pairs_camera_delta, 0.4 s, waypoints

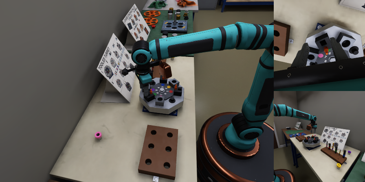R 37 -6 874, 8 71 70, -33 -64 69, 52. Camera 1573, -7 -72 -69

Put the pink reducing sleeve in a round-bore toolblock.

position x=-123 y=+94 z=-32 rotation rx=-0.6 ry=-5.8 rz=-5.0
